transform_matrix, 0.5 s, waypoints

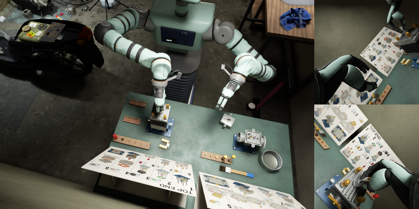R 568 11 221, -1 0 -100, 100 9 -1, 3, tips 13 30 104, 20 44 105, 6 46 105. L 508 259 242, 41 -13 -90, -86 26 -43, 37, tips 12 -14 105, 17 -64 105, 4 -64 106. Base. Camera 933 93 969, -45 -12 -89, -24 97 -1
right matrix: -0.093 0.996 -0.006 0.568 0.996 0.093 0.004 0.011 0.005 -0.006 -1.000 0.221; gripper: 0.003; thumb: 0.013 0.030 0.104; index: 0.020 0.044 0.105; middle: 0.006 0.046 0.105
left matrix: -0.289 -0.863 0.414 0.508 -0.957 0.259 -0.129 0.259 0.004 -0.433 -0.901 0.242; gripper: 0.037; thumb: 0.012 -0.014 0.105; index: 0.017 -0.064 0.105; middle: 0.004 -0.064 0.106
base: 0.000 0.000 0.000

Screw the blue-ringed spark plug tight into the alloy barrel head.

right matrix: 0.830 0.558 -0.002 0.569 0.558 -0.830 -0.005 0.011 -0.005 0.003 -1.000 0.221; gripper: 0.000; thumb: 0.013 0.031 0.103; index: 0.020 0.044 0.104; middle: 0.005 0.046 0.105
left matrix: -0.286 -0.866 0.411 0.508 -0.958 0.258 -0.125 0.260 0.002 -0.429 -0.903 0.242; gripper: 0.038; thumb: 0.012 -0.013 0.105; index: 0.017 -0.063 0.105; middle: 0.004 -0.063 0.105
base: 0.000 -0.001 0.000
